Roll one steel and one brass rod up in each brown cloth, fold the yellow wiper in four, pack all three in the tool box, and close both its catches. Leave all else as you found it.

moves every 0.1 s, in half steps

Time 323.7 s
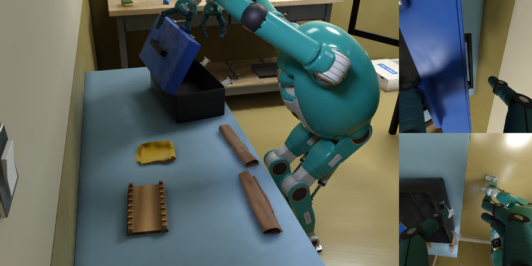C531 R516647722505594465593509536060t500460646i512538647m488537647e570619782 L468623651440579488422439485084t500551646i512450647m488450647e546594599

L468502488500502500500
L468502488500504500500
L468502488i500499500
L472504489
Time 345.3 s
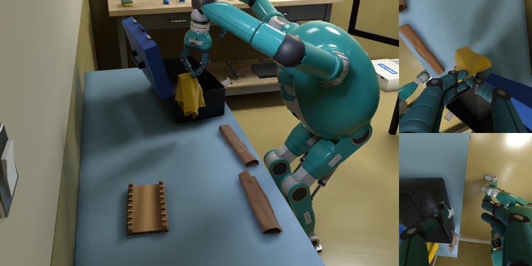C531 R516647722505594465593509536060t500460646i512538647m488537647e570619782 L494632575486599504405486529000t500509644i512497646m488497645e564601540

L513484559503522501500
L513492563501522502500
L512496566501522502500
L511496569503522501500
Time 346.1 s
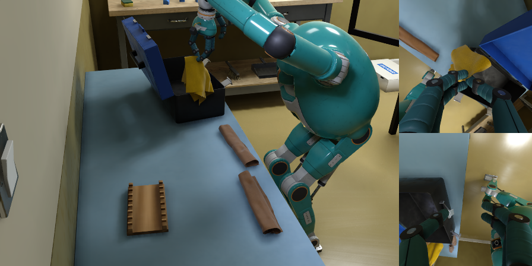C531 R516647722505594465593509536060t500460646i512538647m488537647e570619782 L499629603486598510420482558000t500509644i512497646m488497645e558598549

L510496567503522501500
L510496567503522501500
L511496569503522503500
L508498567501520504500
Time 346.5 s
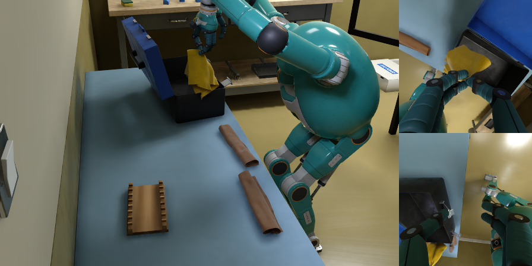C531 R516647722505594465593509536060t500460646i512538647m488537647e570619782 L502628618486598514431480570000t500509644i512497646m488497645e554597556

L501502566501520504500
L493504567503518503500
L486506565505516502500
L479508563507516502500
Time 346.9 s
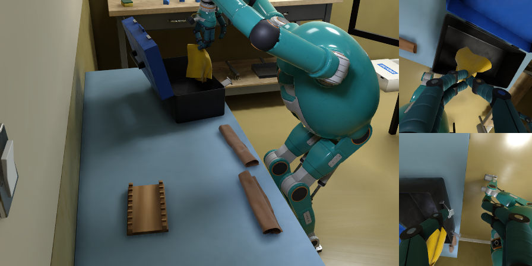C531 R516647722505594465593509536060t500460646i512538647m488537647e570619782 L500629633486597518441477578000t500509644i512497646m488497645e550598565

L475510560506514504500
L475510558506514504500
L476508556506514504500
L479508553505512502500
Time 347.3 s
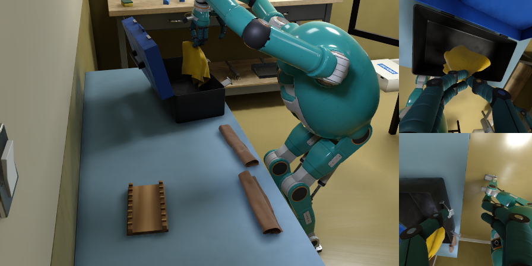C531 R516647722505594465593509536060t500460646i512538647m488537647e570619782 L495631645487596524451473583000t500509644i512497646m488497645e545600575

L479508548505510502500
L481508546506510504500
L483506540504510505500
L484504538503508503500
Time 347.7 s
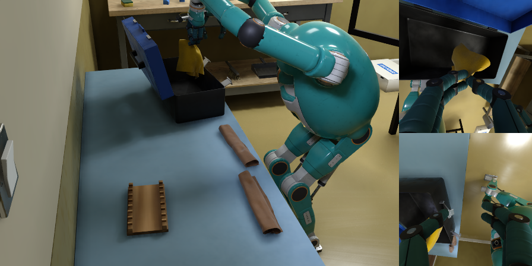C531 R516647722505594465593509536060t500460646i512538647m488537647e570619782 L492633654487595527457470585000t500509644i512497646m488497645e542602583

L485504535503508501500
L488504530503508503500
L490504525503506503500
L491504521503504501500
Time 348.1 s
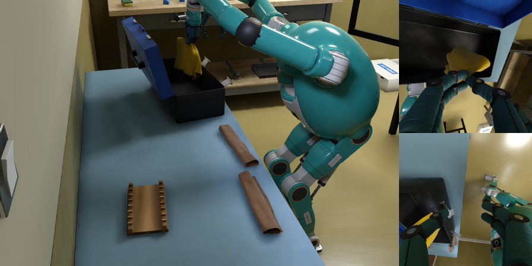C531 R516647722505594465593509536060t500460646i512538647m488537647e570619782 L489633662487594530463467587000t500509644i512497646m488497645e541603590

L492504518503504501500
L493502515501504502500
L496502512
L497500510
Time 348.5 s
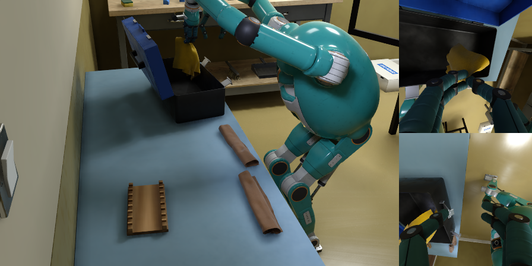C531 R516647722505594465593509536060t500460646i512538647m488537647e570619782 L487634666487594531465466588000t500509644i512497646m488497645e541604594

hold
hold
hold
hold
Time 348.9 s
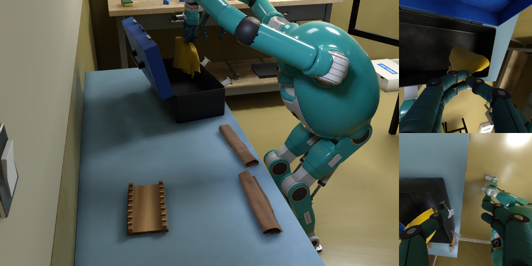C531 R516647722505594465593509536060t500460646i512538647m488537647e570619782 L487634666487594531465466587000t500509644i512497646m488497645e541604594

hold
hold
hold
hold
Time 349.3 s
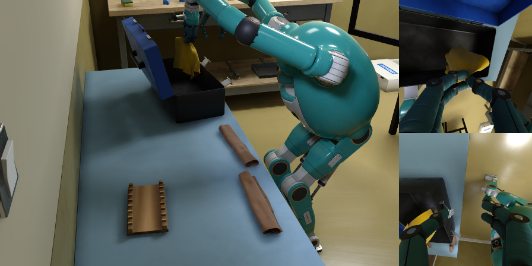C531 R516647722505594465593509536060t500460646i512538647m488537647e570619782 L487634666487594531465466587000t500509644i512497646m488497645e541604594

hold
hold
hold
hold
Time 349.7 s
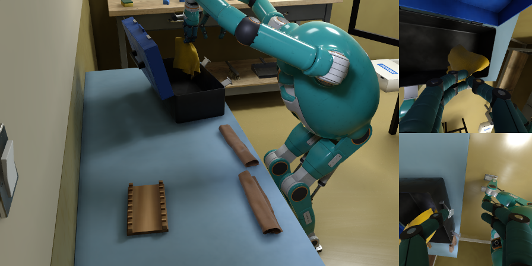C531 R516647722505594465593509536060t500460646i512538647m488537647e570619782 L487634666487594531465466587000t500509644i512497646m488497645e541604594

hold
hold
hold
hold
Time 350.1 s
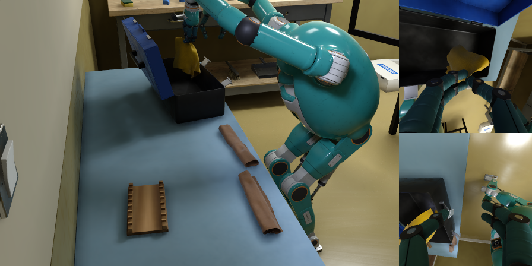C531 R516647722505594465593509536060t500460646i512538647m488537647e570619782 L487634666487594531465466587000t500509644i512497646m488497645e541604594

hold
hold
hold
hold
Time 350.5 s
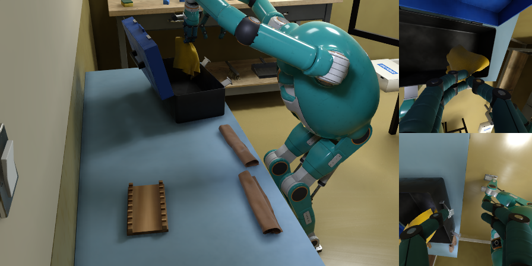C531 R516647722505594465593509536060t500460646i512538647m488537647e570619782 L487634666487594531465466587000t500509644i512497646m488497645e541604594

hold
hold
hold
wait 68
L501494497
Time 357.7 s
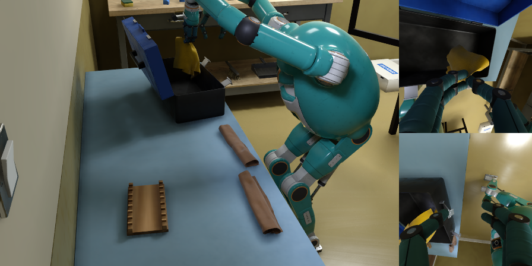C531 R516647722505594465593509536060t500460646i512538647m488537647e570619782 L487634666487594531465466587000t500509644i512497646m488497645e541604594

L504484494497500499500
L509470490497498497500
L513460489495498498500
L514454486493496498500
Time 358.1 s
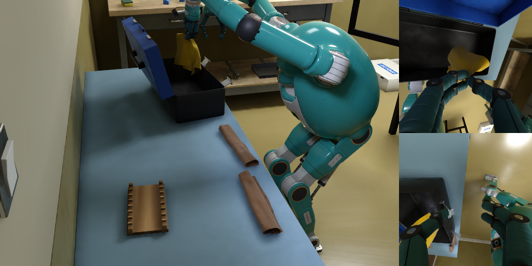C531 R516647722505594465593509536060t500460646i512538647m488537647e570619782 L488628664488595529464469588000t500509644i512497646m488497645e543600596

L515454484492496496500
L517458477495494498500
L517462470495492498500
L517464466495490498500
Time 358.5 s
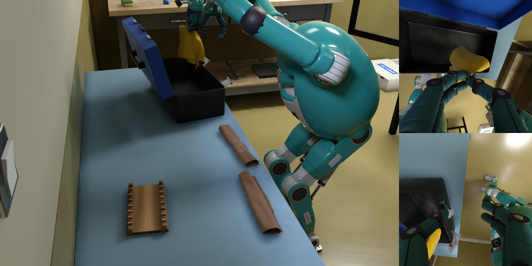C531 R516647722505594465593509536060t500460646i512538647m488537647e570619782 L492619659489596524459473587000t500509644i512497646m488497645e546595596

L519466465497490499500
L516472468497492499500
L514478474497494499500
L508484482499496498500
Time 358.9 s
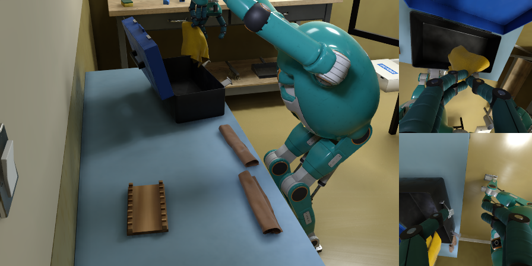C531 R516647722505594465593509536060t500460646i512538647m488537647e570619782 L495613652488597522454475585000t500509644i512497646m488497645e548591592

L507488489499496498500
hold
L502498499
hold
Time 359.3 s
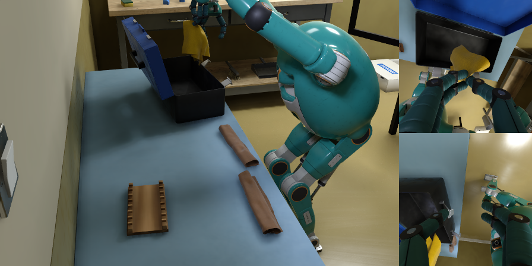C531 R516647722505594465593509536060t500460646i512538647m488537647e570619782 L496612651488597521452476584000t500509644i512497646m488497645e548590591

hold
hold
hold
hold
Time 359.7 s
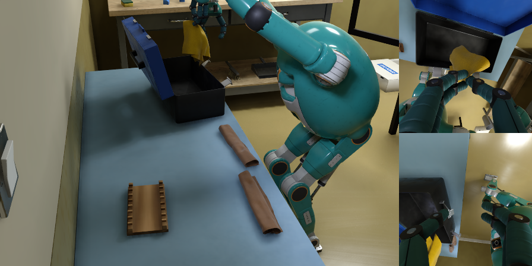C531 R516647722505594465593509536060t500460646i512538647m488537647e570619782 L496612651488597521452476584000t500509644i512497646m488497645e548590591

hold
hold
hold
hold
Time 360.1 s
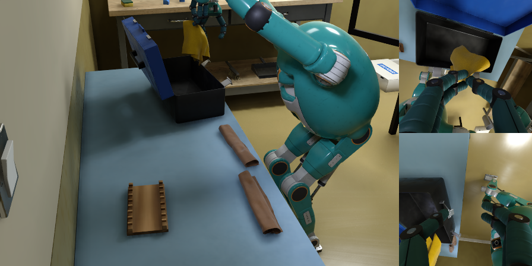C531 R516647722505594465593509536060t500460646i512538647m488537647e570619782 L496612651488597521452476584000t500509644i512497646m488497645e548590591

hold
hold
hold
hold
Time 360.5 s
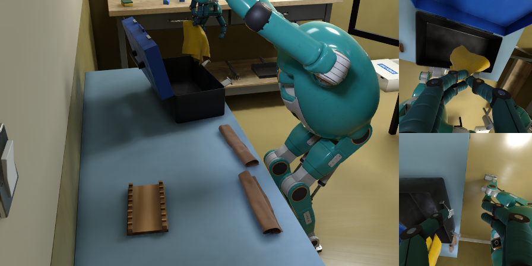C531 R516647722505594465593509536060t500460646i512538647m488537647e570619782 L496612651488597521452476584000t500509644i512497646m488497645e548590591

hold
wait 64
L512502493500506500500
L527502486498510501500e506494466
L541502478497514499500
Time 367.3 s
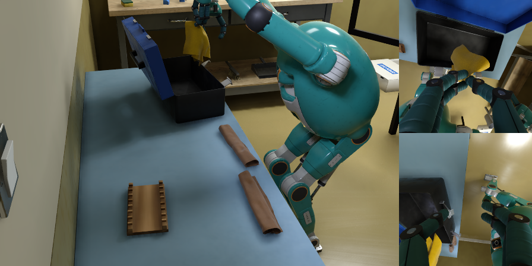C531 R516647722505594465593509536060t500460646i512538647m488537647e570619782 L499612650489597521455476586000t500509644i512497646m488497645e549590587

L553504476497518499500
L554506473497520499500
L550504475497520497500
L540504481497516497500
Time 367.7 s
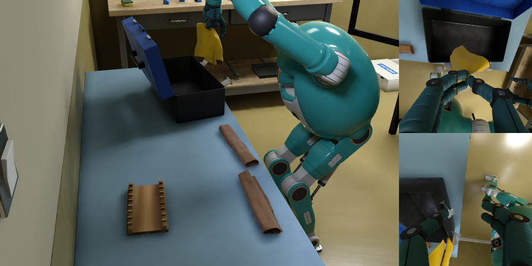C531 R516647722505594465593509536060t500460646i512538647m488537647e570619782 L510613644492598520468478592000t500509644i512497646m488497645e550590577

L527502488497512499500
L512500493
L503500497
L500500500
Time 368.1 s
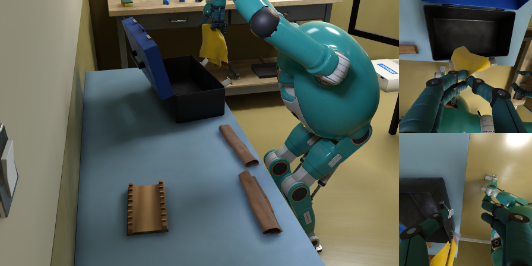C531 R516647722505594465593509536060t500460646i512538647m488537647e570619782 L514613642494598520473479594000t500509644i512497646m488497645e551590574

hold
hold
hold
hold
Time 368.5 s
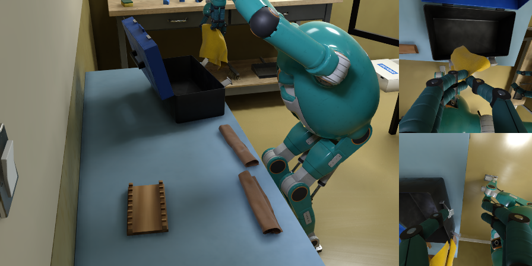C531 R516647722505594465593509536060t500460646i512538647m488537647e570619782 L514613643494598520472479594000t500509644i512497646m488497645e551590574

hold
B501502500
B502505500
B503509500
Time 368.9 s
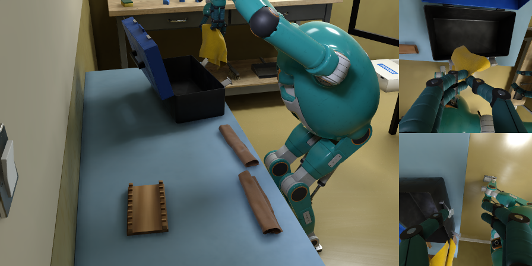C531 R516647721505594465593509536060t500460646i512538647m488537647e570619781 L514613642494598519472480594000t500509644i512497646m488497645e551590573

B505512499
B506515499
B507518499
B508522499
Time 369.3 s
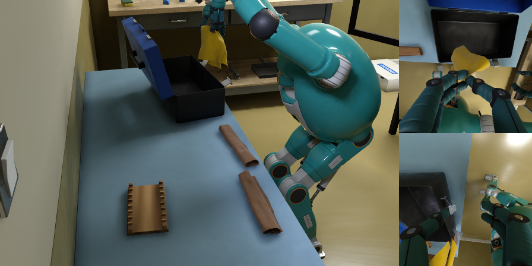C531 R515647715505594465593509536060t500460646i512538647m488537647e569619775 L513613636494598520473480594000t500509644i512497646m488497645e550590567

B509525499
B510527499
B511529499
B512531499
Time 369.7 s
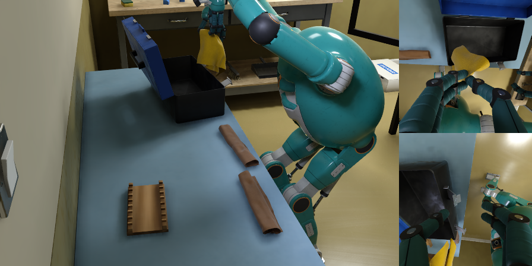C531 R514647703504594465593509536060t500460646i512538647m488537647e568619763 L511613624494598520473480594000t500509644i512497646m488497645e548590555

B513533499
B513535499
B514537498
B514537498
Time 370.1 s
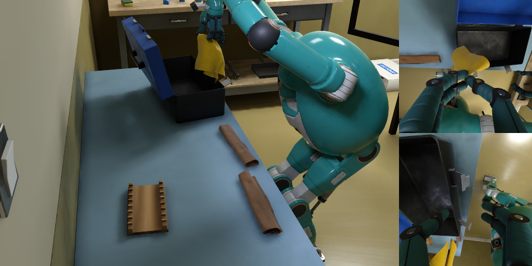C531 R512647687504594465593509535060t500460646i512538647m488537647e567619747 L509613608494598520473480594000t500509644i512497646m488497645e546590539

B515538498
B515539499
B515540499
B515540498
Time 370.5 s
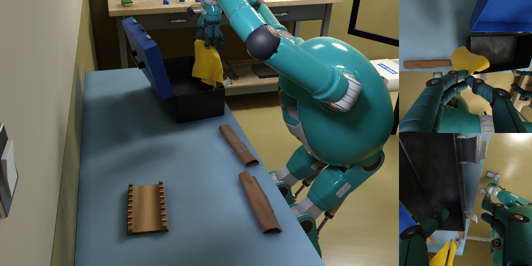C531 R510647670504594465593509535060t500460646i512538647m488537647e565619730 L507613591494598520474480594000t500509644i512497646m488497645e543590522

B515540498
B515539498
B514538499
B514537499
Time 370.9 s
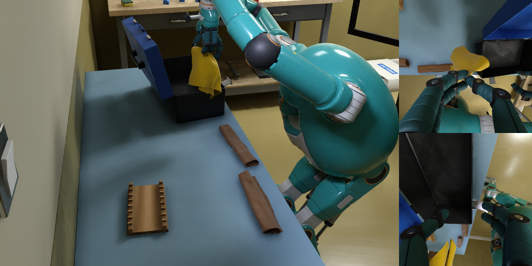C531 R509647655504594465593509534060t500460646i512538647m488537647e564619712 L505613576494598520474479594000t500509644i512497646m488497645e540590504

B514535499
B513533498
B512532498
B511530499
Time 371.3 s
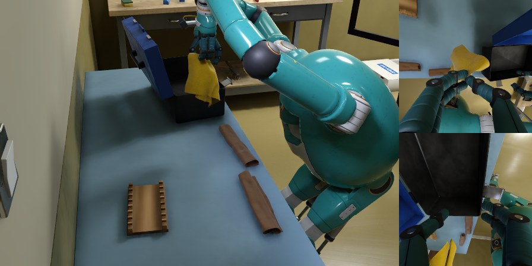C531 R506647638504594465594509534060t500460646i512538647m488537647e562619697 L502613559494598520475479595000t500509644i512497646m488497645e538590489

B510527499
B509525499
B508522499
B507519499
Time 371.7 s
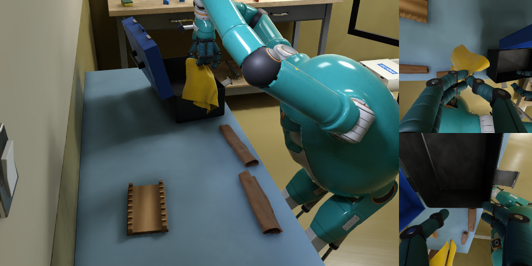C531 R505647627504594465594509534060t500460646i512538647m488537647e561619686 L501613547494598520475479595000t500509644i512497646m488497645e536590478

B506516499
B505513499
B504509500
B503506500
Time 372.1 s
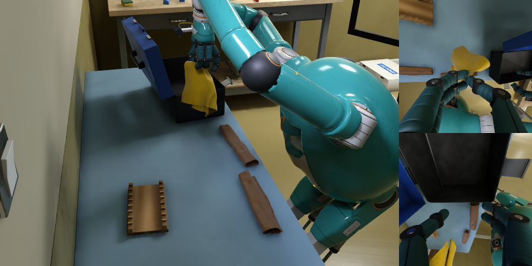C531 R504647621504594465594509533060t500460646i512538647m488537647e560619680 L500613541494598520475479595000t500509644i512497646m488497645e535590472

hold
hold
hold
hold
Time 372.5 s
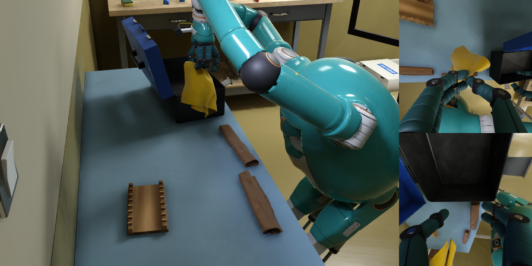C531 R504647620504594465594509533060t500460646i512538647m488537647e560619679 L499613541494598520475479595000t500509644i512497646m488497645e535590471

hold
hold
hold
hold
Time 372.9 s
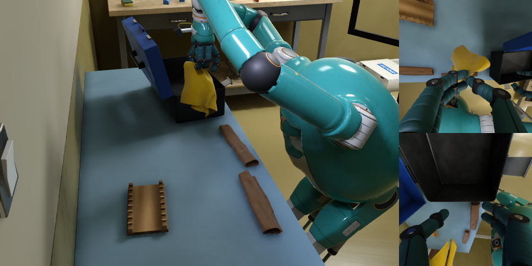C531 R504647620504594465594509533060t500460646i512538647m488537647e560619679 L499613541494598520475479595000t500509644i512497646m488497645e535590471

E502500
E519505
E547512
E576520
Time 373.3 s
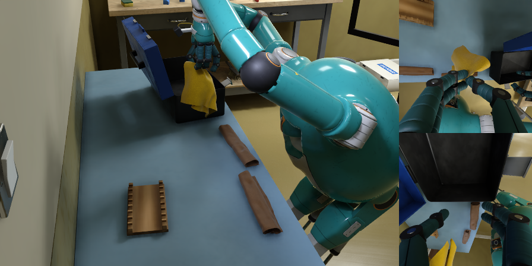C531 R504647620504594465594509533060t500460646i512538647m488537647e560619679 L499613541494598520475479595000t500509644i512497646m488497645e535590471

E591524
E585522
E558515
hold
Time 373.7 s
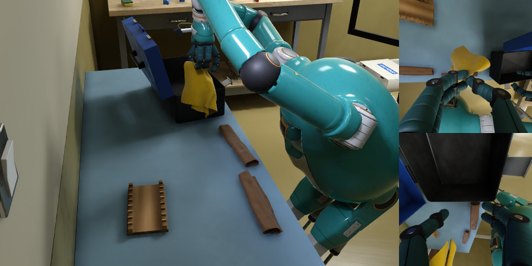C531 R504647620504594465594509533060t500460646i512538647m488537647e560619679 L499613541494598520475479595000t500509644i512497646m488497645e535590471

hold
hold
hold
hold
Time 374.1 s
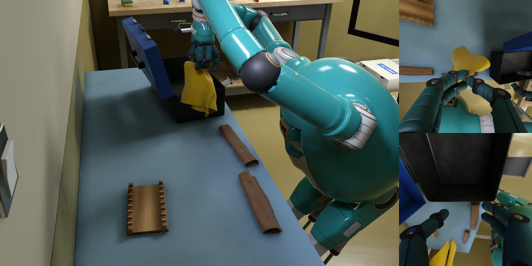C531 R504647620504594465594509533060t500460646i512538647m488537647e560619679 L499613541494598520475479595000t500509644i512497646m488497645e535590471

hold
hold
hold
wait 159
E504494
